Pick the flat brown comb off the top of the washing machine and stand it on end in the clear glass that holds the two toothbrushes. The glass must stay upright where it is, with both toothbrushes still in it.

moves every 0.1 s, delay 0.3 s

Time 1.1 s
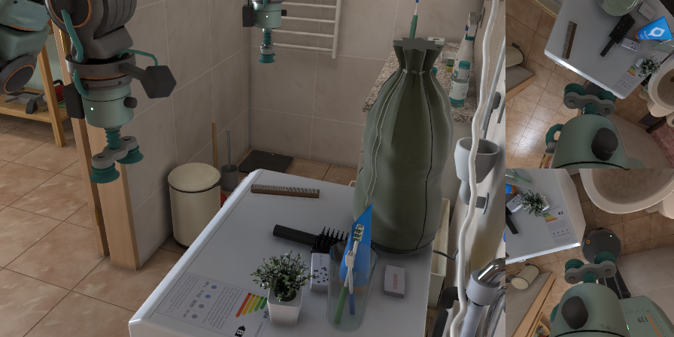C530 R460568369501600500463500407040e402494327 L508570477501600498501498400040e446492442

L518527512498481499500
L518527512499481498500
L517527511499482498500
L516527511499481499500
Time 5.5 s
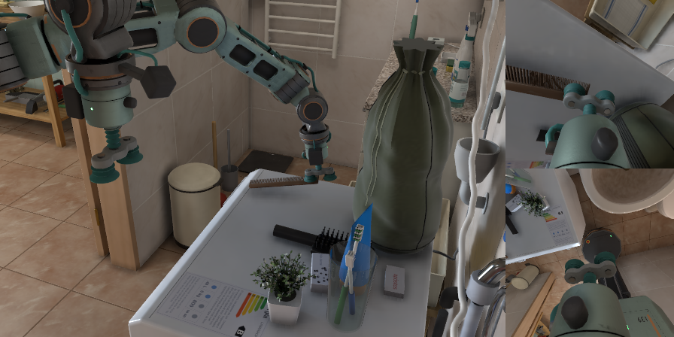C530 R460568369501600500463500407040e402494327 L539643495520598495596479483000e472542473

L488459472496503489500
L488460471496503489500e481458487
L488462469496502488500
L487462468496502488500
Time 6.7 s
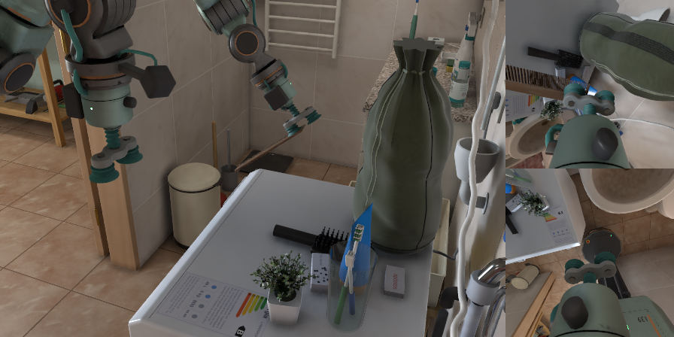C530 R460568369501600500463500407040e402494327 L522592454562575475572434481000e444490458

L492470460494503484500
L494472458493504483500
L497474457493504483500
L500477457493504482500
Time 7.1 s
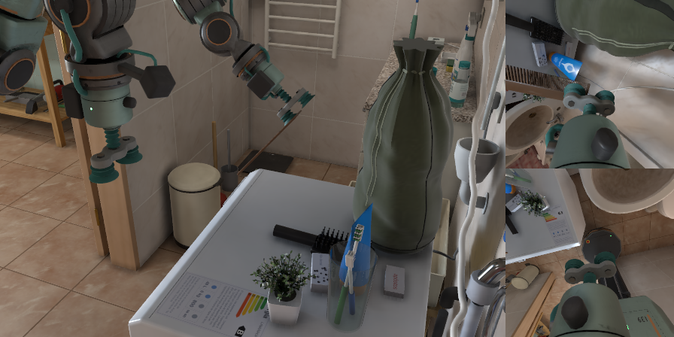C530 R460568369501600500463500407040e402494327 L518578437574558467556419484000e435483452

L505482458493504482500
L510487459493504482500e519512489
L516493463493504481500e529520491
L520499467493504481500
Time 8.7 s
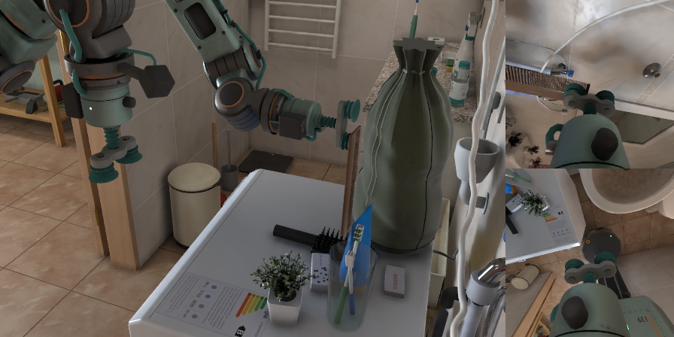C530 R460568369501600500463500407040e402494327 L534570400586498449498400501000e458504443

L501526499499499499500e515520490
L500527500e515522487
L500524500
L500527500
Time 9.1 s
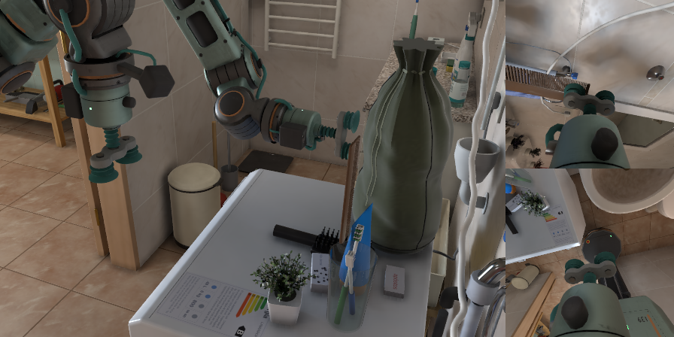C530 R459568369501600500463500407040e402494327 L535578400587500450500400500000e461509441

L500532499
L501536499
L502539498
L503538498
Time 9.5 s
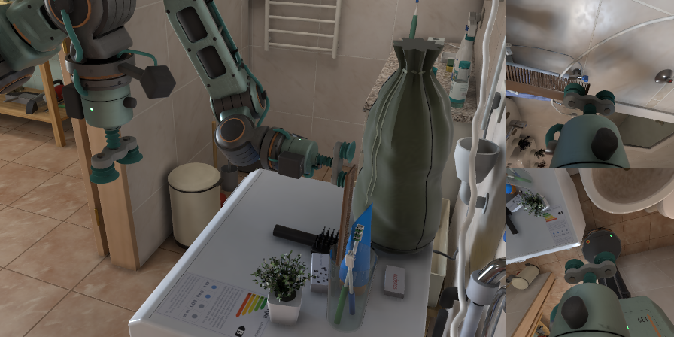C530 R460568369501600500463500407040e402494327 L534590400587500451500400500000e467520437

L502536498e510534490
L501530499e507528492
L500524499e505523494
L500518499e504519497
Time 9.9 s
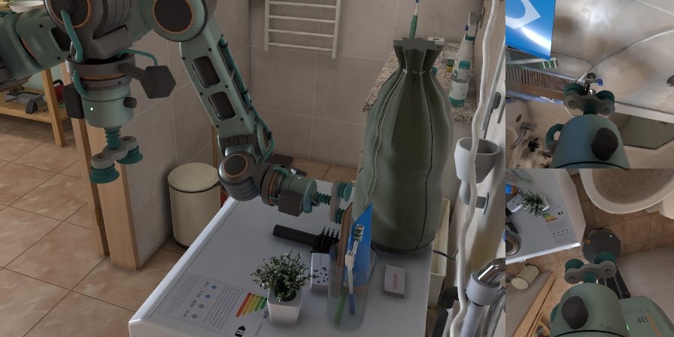C530 R460568369501600500463500407040e402494327 L535607400587500451500400500000e472537433

L501512499e502513496
L501506500
hold
hold
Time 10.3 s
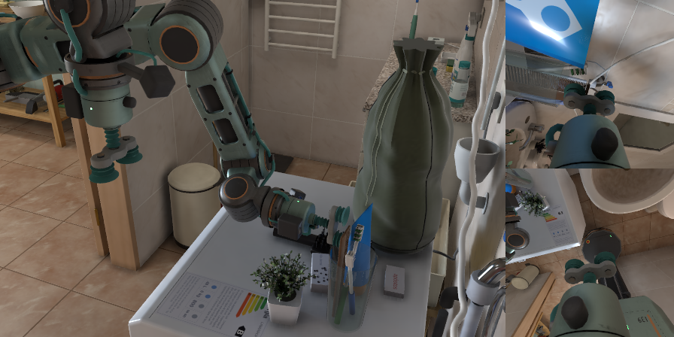C530 R460568369501600500463500407040e402494327 L535615400587500451500400500000e474545432

hold
hold
hold
L502500499
hold
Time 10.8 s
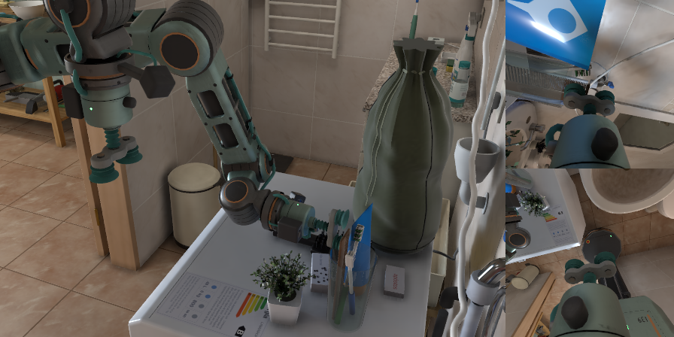C530 R460568369501600500463500407040e402494327 L535616400587500450500400500000e474546431

L501499499
hold
hold
L501500500500500500530
hold
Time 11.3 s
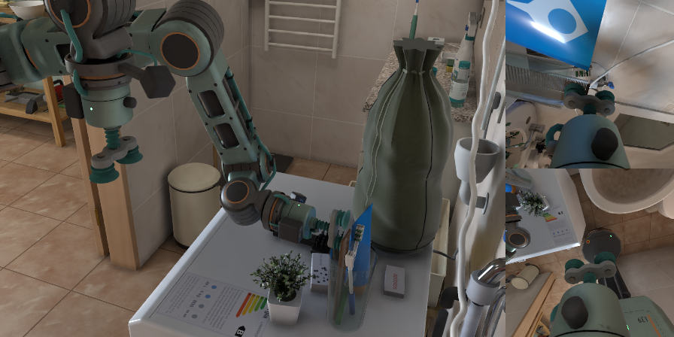C530 R460568369501600500463500407040e402494327 L535616400587500451500400500000e474546432

L500499499500500499500
hold
hold
hold
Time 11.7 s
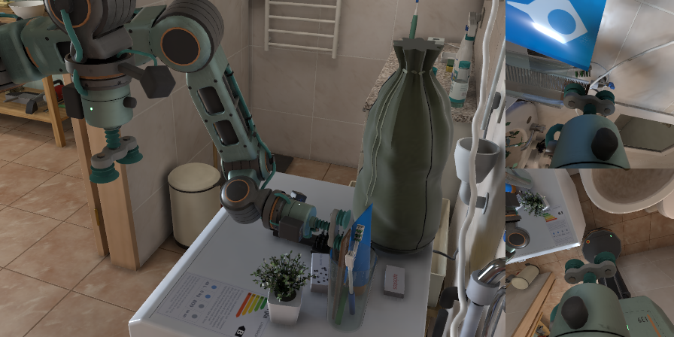C530 R460568369501600500463500407040e402494327 L535616400587501451501400500040e474544432

L499498501
L498496502
L493491504
L486485508e498492497
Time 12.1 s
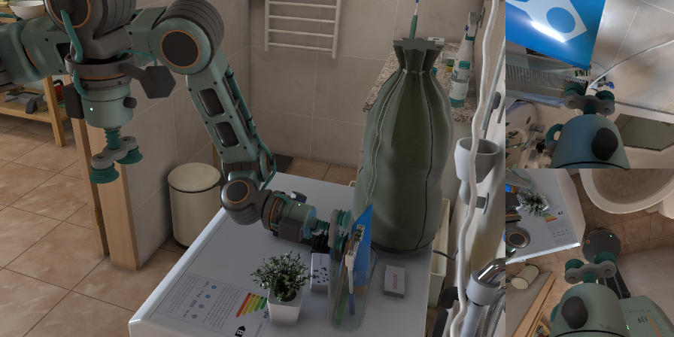C530 R460568369501600500463500407040e402494327 L535615400587500451500400500040e474545432

L482484512e506493539
L482483512e508496570
L485480513e502497566
L484482512e498497553
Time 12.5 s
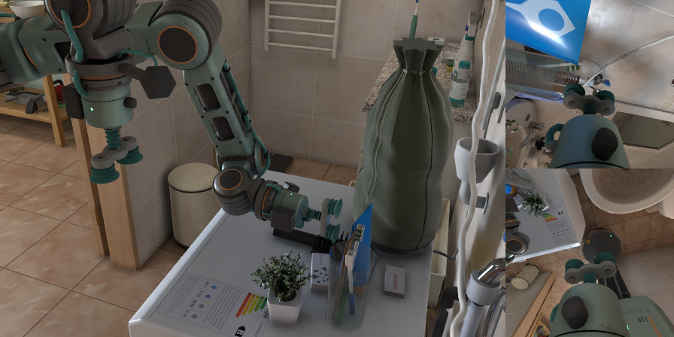C530 R460568368501600500463501407040e402494327 L530610402587501451501400499040e474542438

L481481511e495498550
L479480510e493497548
L483483509e492499536
L489489507e494500523
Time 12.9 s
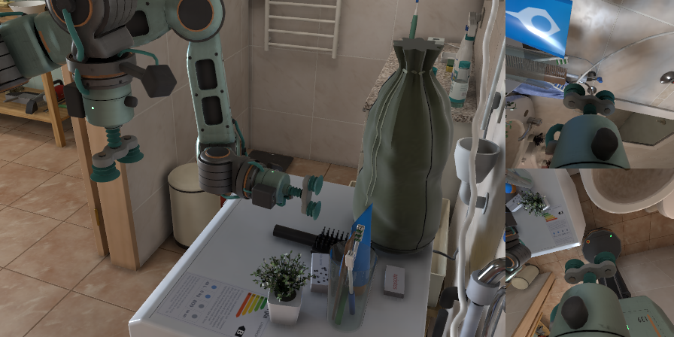C530 R460568369501600500463500407040e402494327 L522602408587500451500400500040e474540463

L495495504e497501512
L498498501500500500500
hold
L500500499
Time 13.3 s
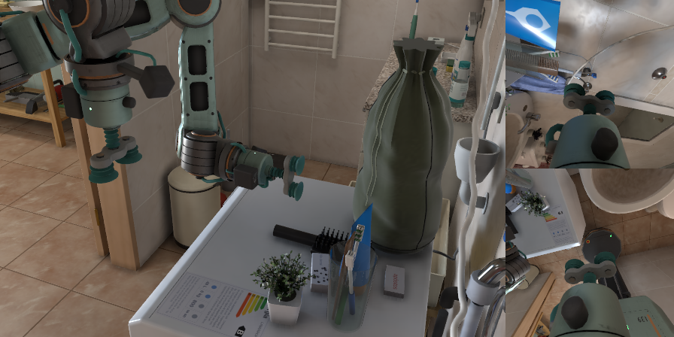C530 R460568369501600500463500407040e402494327 L517597411587500451500400500040e472540474

hold
hold
hold
hold
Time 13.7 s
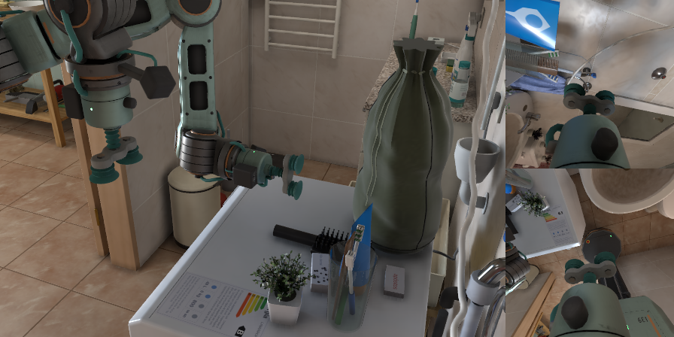C530 R460568369501600500463500407040e402494327 L517597411587500451500400500040e472540474

hold
hold
hold
hold
hold
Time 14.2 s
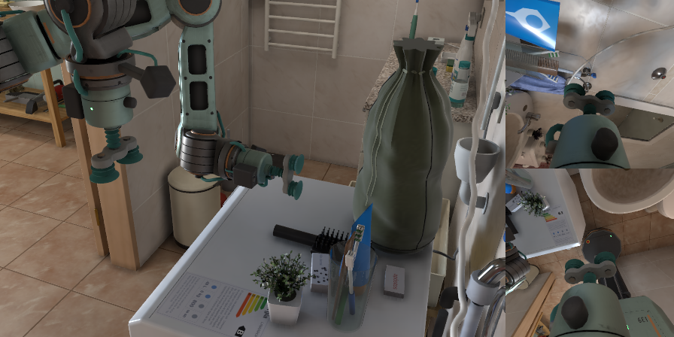C530 R460568369501600500463500407040e402494327 L517597411587500451500400500040e472540474

hold
hold
hold
hold
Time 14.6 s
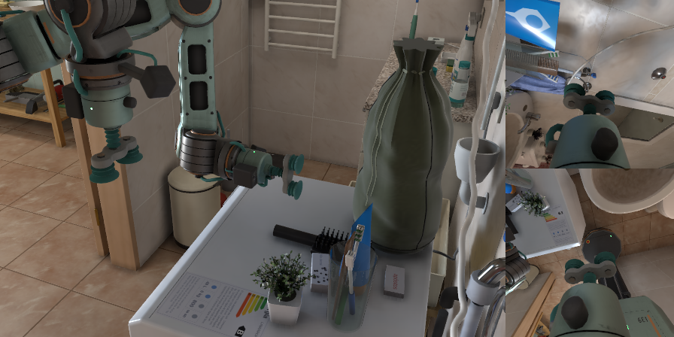C530 R460568369501600500463500407040e402494327 L517597411587500451500400500040e472540474

hold
hold
hold
hold
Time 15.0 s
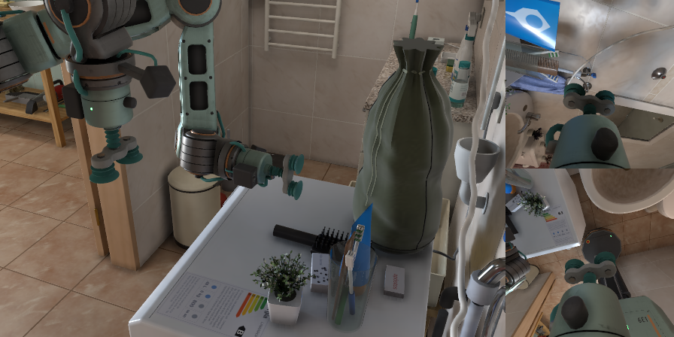C530 R460568369501600500463500407040e402494327 L517597411587500451500400500040e472540474

done
